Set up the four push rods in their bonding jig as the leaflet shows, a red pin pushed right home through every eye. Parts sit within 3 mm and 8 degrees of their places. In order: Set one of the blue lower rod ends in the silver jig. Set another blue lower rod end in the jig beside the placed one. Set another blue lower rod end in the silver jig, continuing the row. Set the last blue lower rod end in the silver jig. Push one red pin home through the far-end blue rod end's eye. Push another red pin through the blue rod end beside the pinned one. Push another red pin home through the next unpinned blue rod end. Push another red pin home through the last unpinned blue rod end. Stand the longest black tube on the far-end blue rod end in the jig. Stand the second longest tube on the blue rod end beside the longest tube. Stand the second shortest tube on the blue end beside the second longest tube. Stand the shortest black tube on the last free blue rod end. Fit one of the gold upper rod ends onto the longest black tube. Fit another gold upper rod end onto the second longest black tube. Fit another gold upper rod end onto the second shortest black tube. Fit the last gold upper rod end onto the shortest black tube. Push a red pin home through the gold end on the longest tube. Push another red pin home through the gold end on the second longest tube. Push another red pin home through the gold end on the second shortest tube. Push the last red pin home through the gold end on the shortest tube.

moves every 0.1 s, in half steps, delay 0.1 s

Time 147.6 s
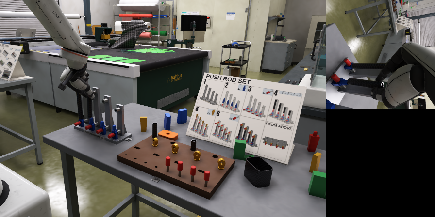C520 R423578504533577554416498554006t522545677i523581678m510564589r486561580l469559572e415459377

R500502500494500492500
R500502500
R500504497
R500506497
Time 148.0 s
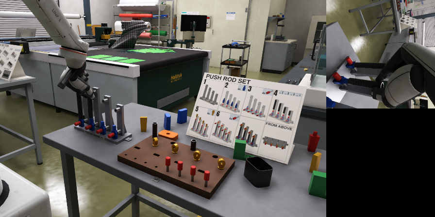C520 R423579505536577552416503554006t522545677i523581678m510564589r486561580l469559572e415459378

R500510497
R500512497
R501514496
R501516496t502514496
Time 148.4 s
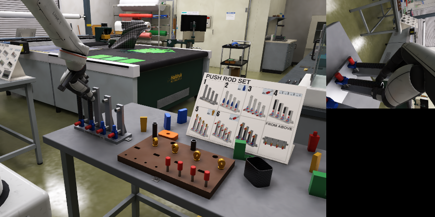C520 R423582505536577552416502554006t522545677i523581678m510564589r486561580l469559572e415460380

R500516497
R501508499
hold
hold
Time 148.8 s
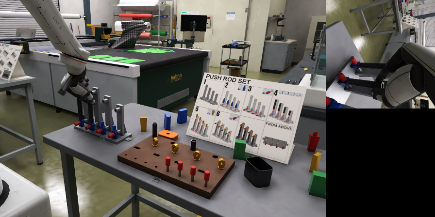C520 R423585505536577552416502554006t521545677i523581678m510564589r486561580l469559572e415461381

Rt501507498i501494498
R500500497t499500500i500499500
Rt500499500i500501500
Rt501499500i500502500
Rt501499500i500502500
Rt501498500i500503500
Rt500492500i498511500m500497504r500497504l501498504
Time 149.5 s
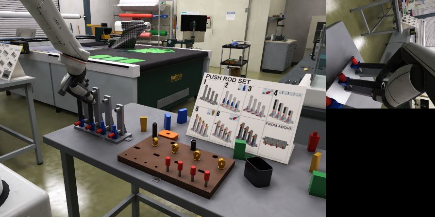C520 R423585504536577552416502554010t521543677i523583678m510564589r486561580l469559572e415461382

R496490490t500488500i498515500m500499505r501496505l500498504
R485474475t500492500i499512500m499499511r500498508l501497508
R482460458t500498500m499501507r500499505
R489456442m500500503r500500503l500500504
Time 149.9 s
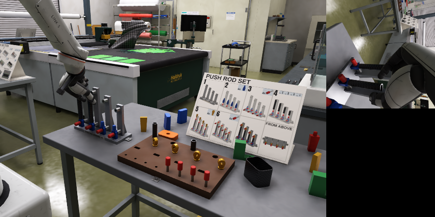C520 R421583502536577552416502554026t521532677i521597678m509562596r486557585l469557577e414460378

R513466438m500500503r500500503l500500503
R550488434m500500503r500500503
R577506435m500500503r500500503l501500502
R587514436m500500503r500500503l501500502
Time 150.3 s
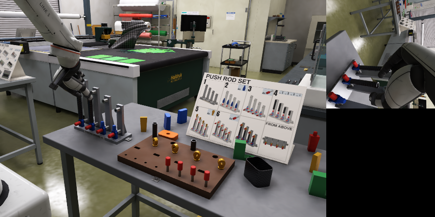C520 R424576490536577553416502554026t521533677i522599678m509562601r486557591l469556583e413455365

R590516436m500500503
R591516438
R593518445m500500502
R598522456499502499500
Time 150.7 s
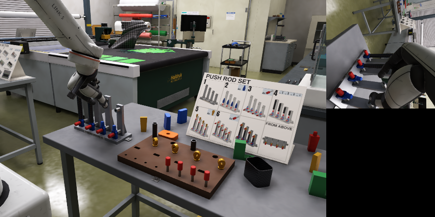C520 R443579477535577554415501553026t521533677i522599678m509562604r486557593l470556585e416455361

R600524477
R602526501
R604528523499502501500
R599526533
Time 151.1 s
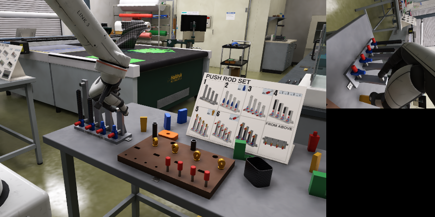C520 R464583472535577554415501553026t521533677i522599678m509562605r486557593l470556585e425457367

R597522538
R593516540
R583512536
R568508527
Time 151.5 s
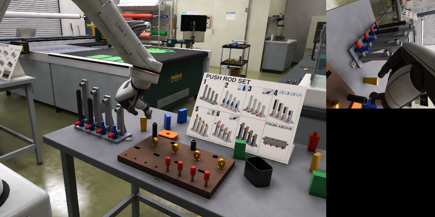C520 R485589480534578553416500554026t521533677i522599678m509562605r486557593l470556585e440465378

R543504516
R518500507
R503498500
hold
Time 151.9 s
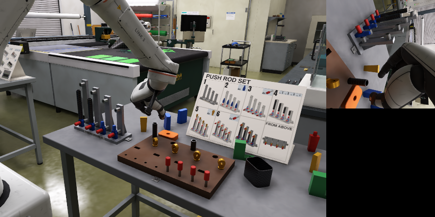C520 R495590485534578553416500554026t521533677i522599678m509562605r486557593l470556585e446470382

hold
hold
R499498499
R497498500
hold
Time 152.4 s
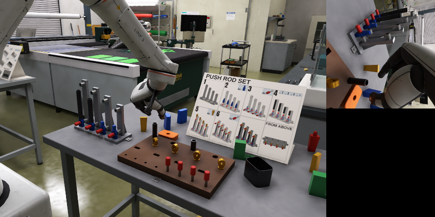C520 R495590485535577553416500554026t521533677i522599678m509562605r486557593l470556585e446470382

hold
hold
R499518499t500506500i500494500
R499538499
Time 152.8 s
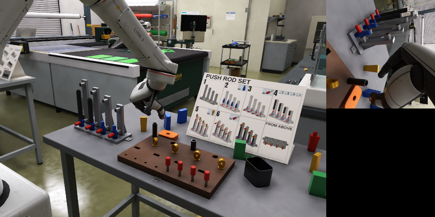C520 R495591485535577553416500554026t521533677i522599678m509562605r486557593l470556585e446470382

R499544499t500505500i500493500
R500538497t500505500i500493500
R499530496t500505500i500493500
R500526497t500505500i500493500
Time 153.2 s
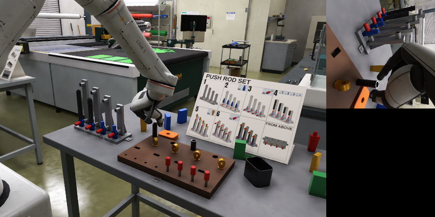C520 R495600485535577553416500554014t521541677i522590679m509562605r486557593l470556585e449474385

R499514499t500505500i501493500
Rt500505500i501493500
Rt500502500i501497500
Rt500505498i501493497m500500499l500500499
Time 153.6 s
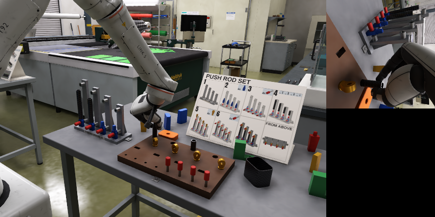C520 R495603485535577553416500554006t521545677i522584679m509562606r486557593l470556585e451475386

Rt501510497i502489496m500500495r500500496l500500496
Rt501515496i502486495l501500496
Rm500500495r500500496l501501496
Rt502515496i502486496m500500496r500500496l501501496
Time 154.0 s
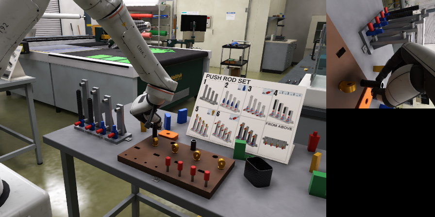C520 R495603485535577553416500554005t521546677i523582678m509562601r486557590l470556581e451475386

Rm500500496r500500496
Rm500500496r500501496l500501497
Rm500500496r500501496l500501497
R500496497m500500496r500501496l500501497
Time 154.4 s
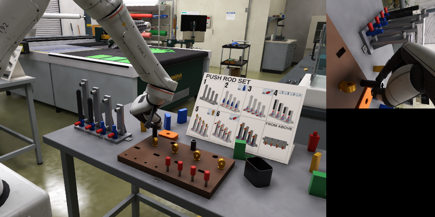C520 R495603485535577553416500554005t521546677i523582679m509562596r486558585l470557577e451475386

R500484497m500500496r499501496l500501497
R500468497m500500496
R499460499m500501497r499502498l500501498
R499458499
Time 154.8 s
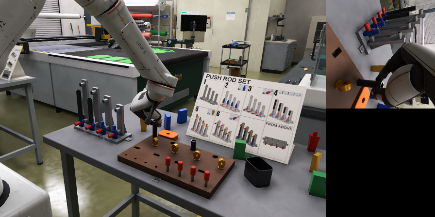C520 R495598485535577553416500554005t522546677i523582679m510563591r486559580l469559573e450474385

R499454499
R499452499
R499470499
hold
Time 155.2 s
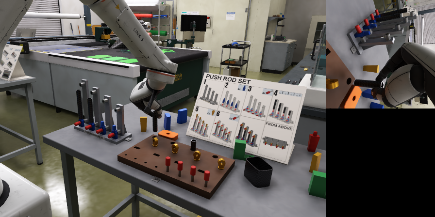C520 R495589485535577553416500554005t521546677i523581679m510564590r486560580l469559572e446470381

hold
R501498499
R497494494
R481484479
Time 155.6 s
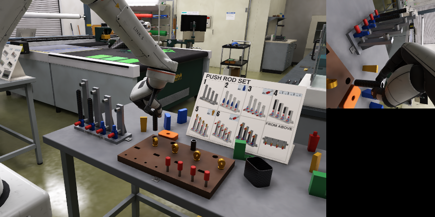C520 R495589485535577553416500554005t521546677i523581679m510564590r486560580l469559572e446469381

R461474462
R437468450
R419468449501500501500
R405478458
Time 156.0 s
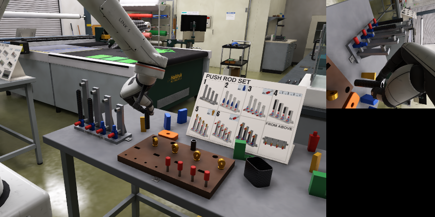C520 R485584477535577554416500554005t521546677i523581679m510564590r486560580l469559572e439464375

R398490473
R392496493
R391494509
R396494527500498503500
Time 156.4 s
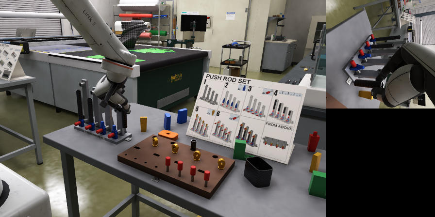C520 R462581473535577554416500555005t521546677i523581679m510564590r486560580l469559572e425457366

R404494544
R416494558
R432496562
R457500564
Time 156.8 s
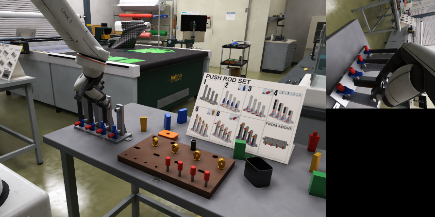C520 R443581483535577553416500555005t521546677i523581679m510564590r486560580l469559572e419456366

R477506561503498503500
R491516544
R499520521
R504512507
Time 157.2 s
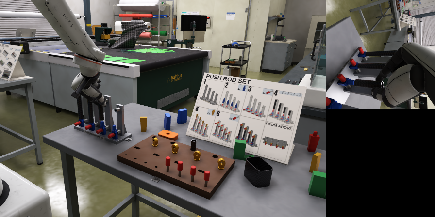C520 R437583494534578553416500554005t521546677i523581679m510564590r486560580l469559572e419458374

R503502500
hold
hold
Rt503515495i502487495m500500499r500501499
hold
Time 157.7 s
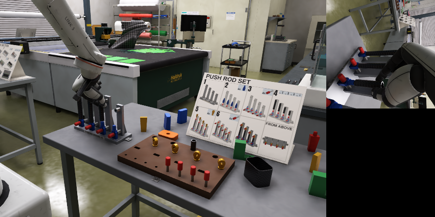C520 R438584495534577554416499554005t521546677i523581679m510564590r486560580l469559572e420459376

R501500499
R503500497
hold
hold
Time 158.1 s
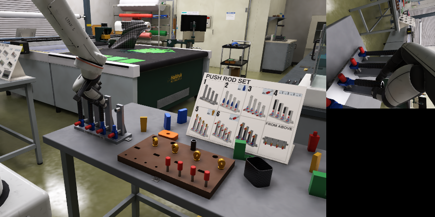C520 R438585495533577554416499554005t522547676i523582678m510564589r486561579l469559572e420459377

hold
R501498499
R503500500497500500500
R501506499
R501510499500500500500
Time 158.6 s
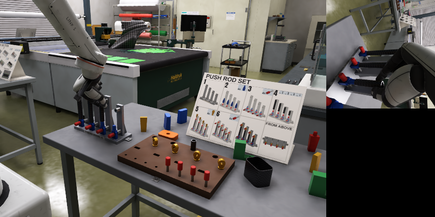C520 R438585495533578553416499554005t522547676i523582678m510564589r486561579l469559572e420460377

R500514497
R500516497
R500518497
R501516499
